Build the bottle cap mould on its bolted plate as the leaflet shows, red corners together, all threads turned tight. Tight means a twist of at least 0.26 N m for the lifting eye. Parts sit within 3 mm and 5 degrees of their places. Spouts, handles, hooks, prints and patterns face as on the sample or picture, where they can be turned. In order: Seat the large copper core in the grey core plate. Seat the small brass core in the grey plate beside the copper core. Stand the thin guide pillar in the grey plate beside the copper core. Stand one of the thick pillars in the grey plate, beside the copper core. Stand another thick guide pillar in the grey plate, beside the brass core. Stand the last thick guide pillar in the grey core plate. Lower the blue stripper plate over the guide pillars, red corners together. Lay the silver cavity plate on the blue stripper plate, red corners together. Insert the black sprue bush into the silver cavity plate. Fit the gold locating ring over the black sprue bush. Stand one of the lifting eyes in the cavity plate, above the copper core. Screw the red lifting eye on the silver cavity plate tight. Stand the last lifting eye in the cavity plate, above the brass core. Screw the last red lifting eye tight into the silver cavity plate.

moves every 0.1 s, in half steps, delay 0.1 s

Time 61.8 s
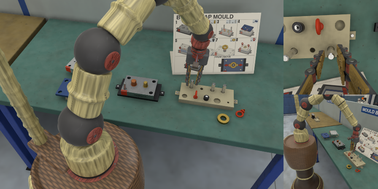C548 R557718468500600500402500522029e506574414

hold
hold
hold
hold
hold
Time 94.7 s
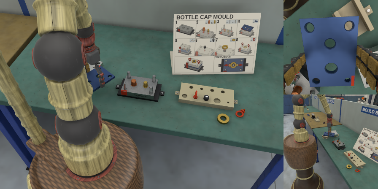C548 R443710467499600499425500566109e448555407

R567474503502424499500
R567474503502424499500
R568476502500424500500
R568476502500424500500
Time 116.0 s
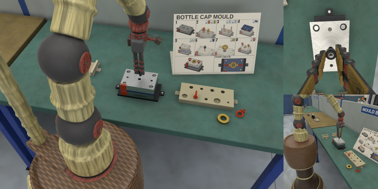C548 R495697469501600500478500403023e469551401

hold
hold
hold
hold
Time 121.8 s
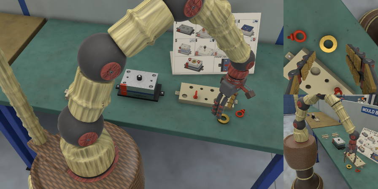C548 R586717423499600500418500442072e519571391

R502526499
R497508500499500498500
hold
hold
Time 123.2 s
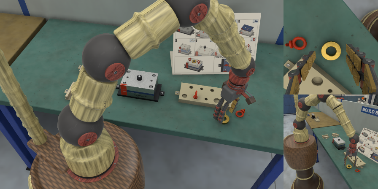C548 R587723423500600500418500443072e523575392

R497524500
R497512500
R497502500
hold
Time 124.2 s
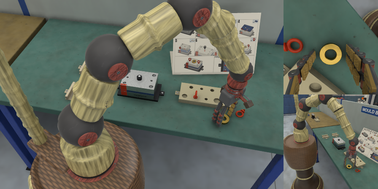C548 R587728423500600500418500443072e525579393

R497496500502500499460
R499496498502500499460
R499496498500500500460
R497496500500500500490
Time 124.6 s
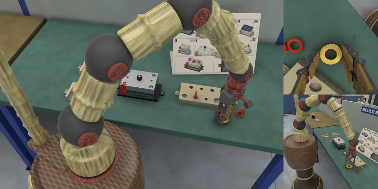C548 R587728423500600500418500443051e525579393

R497496500500500500490
R497496500500500500490
hold
R497494500
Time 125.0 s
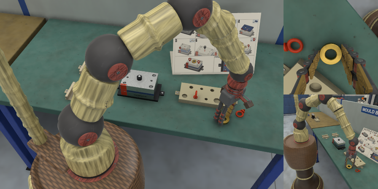C548 R587728423500600500418500443050e525579393

R496474501
R491448502
R476426511500504500500
R453422520500506500500
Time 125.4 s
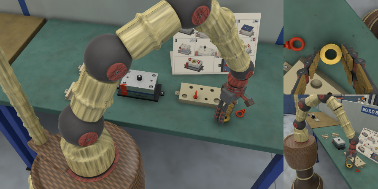C548 R587724423500600500418500443050e523576392

R426436535500508500500
R408456544500510500500
R397472549498512501500
R398474551500514503500
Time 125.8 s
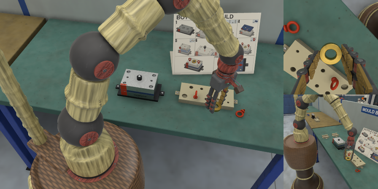C548 R573712429501600500415501448050e511566393

R395476550500514503500
R394478549501512502500
R393478550501512502500
R394478549501514502500
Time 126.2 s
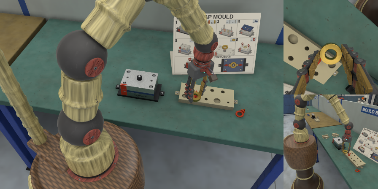C548 R552707440501600500410501456050e498560396

R395476550501514502500
R395476550501512502500
R395476550500512503500
R396478547500512503500
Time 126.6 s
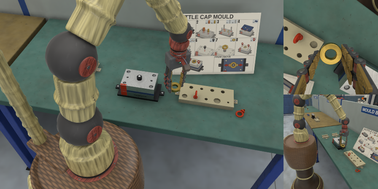C548 R531703451502600500406501465050e485555397

R397478549501514502500
R397478549502514503500
R399480548502512503500
R406488545501512502500
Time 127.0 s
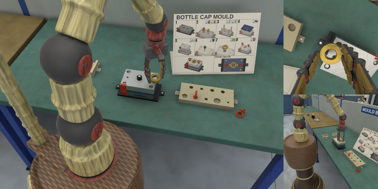C548 R510699462501600500403501474050e475553399

R429506532
R459522518500504503500
R485520506
R498506501501502502500
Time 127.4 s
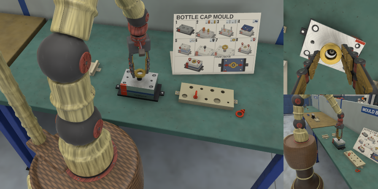C548 R495700469501600499402501479050e470553403

hold
hold
hold
hold
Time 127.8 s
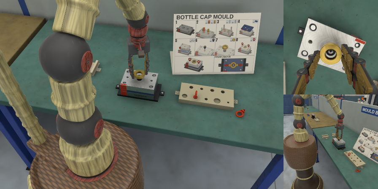C548 R494702469500600500402500480050e470554404

hold
R502496496
hold
R502496496
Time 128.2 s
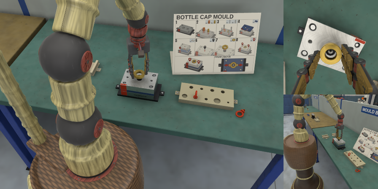C548 R494702469500600500402500480050e470554404

hold
hold
R500502497
R500510497
R500514497
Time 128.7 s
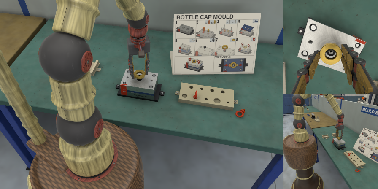C548 R495702469500600500402500480050e470554404

R500512497
R500512497
R500512497
R500512497
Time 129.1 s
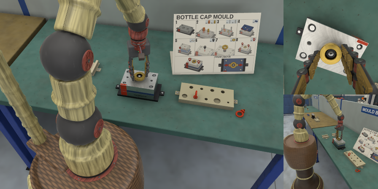C548 R495706469500600500402500480050e471556406

R500508497
R500504497
hold
hold
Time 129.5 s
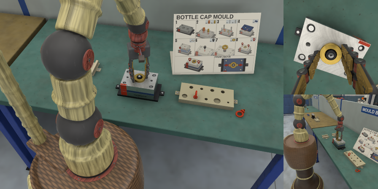C548 R495708469501600499402500480050e471557408

R500500497501500502512
hold
hold
hold
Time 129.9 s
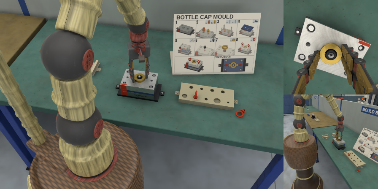C548 R495708469500600500402500480050e471557408

hold
hold
hold
R499496496
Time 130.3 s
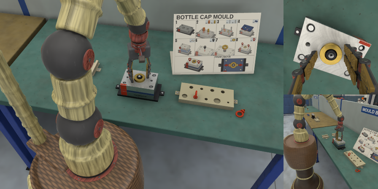C548 R495708469500600500402500480062e472557408

R499490496
R500476497
R500464497
R500462497
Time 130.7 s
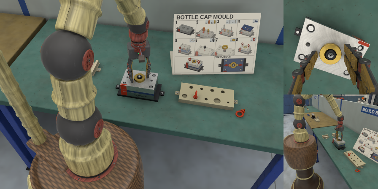C548 R494707469500600500402500480062e471556407

R500472497
R500486497
hold
hold
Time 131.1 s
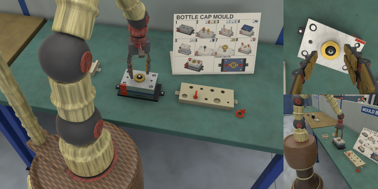C548 R495701469500600500402500480062e470554404

R514482495500502500460
R532470489500506500460
R563476481502512499460
R590494473500516500500
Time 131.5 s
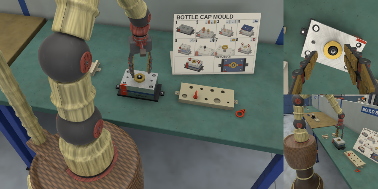C548 R497699469500600500402500482062e471553402

R606506469500518500462
R609510469500518500500
R606510469499520498500
R605508470500520497500
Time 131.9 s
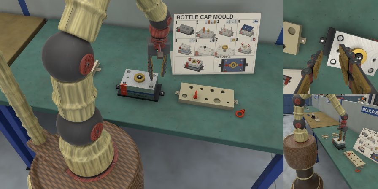C548 R517699463499600500400499494034e479554401

R605508470500520497500
R606510469500518497500
R606510469499518498500
R605514470499518498500
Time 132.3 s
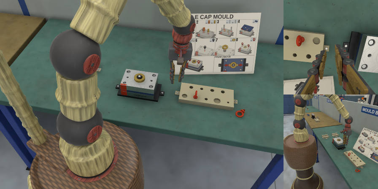C548 R536701458499600500400499506021e490558401

R590526473499516498500
R569540479500512497500
R540550487500508497500
R518552494
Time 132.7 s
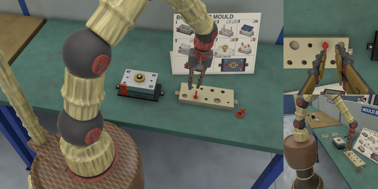C548 R557707452499600500402499519021e502564402

R500548497
R497540500
R497522500
R499506498
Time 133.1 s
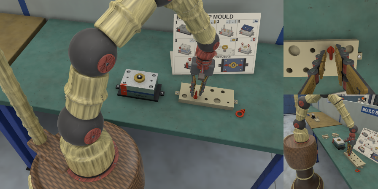C548 R560717451500600500402500520021e507570405

hold
hold
hold
hold
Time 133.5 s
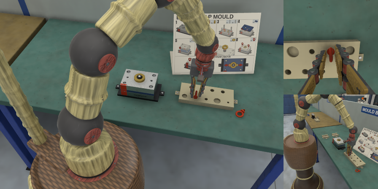C548 R560719451500600500402500520021e507570405

hold
R497496500
hold
hold
hold
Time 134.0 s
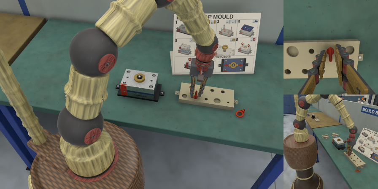C548 R559719451500600500402500520021e507570405

R499498498500500500479
hold
hold
hold
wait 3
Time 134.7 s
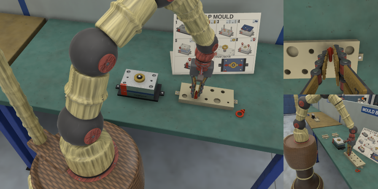C548 R559719451500600500402500520008e507570406

hold
hold
hold
hold
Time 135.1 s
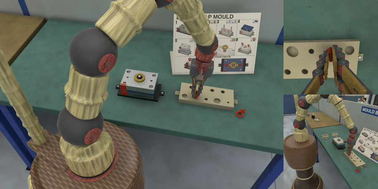C548 R559719451500600500402500520007e507570406

hold
R499484498
R497462500
R487440502500492500500
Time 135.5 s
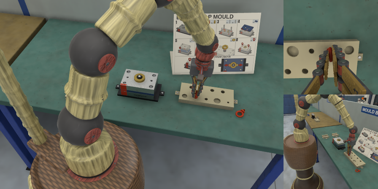C548 R559717451500600500402500520006e507570405

R466426505500482500500
R440432513500468500500
R415448520498454501500
R399466525498446501500
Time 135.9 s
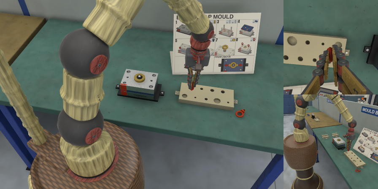C548 R551704453501600500400501504006e498562401

R393472527498442501500
R392474525498440501500
R393476524498440504500
R393476524498440504500
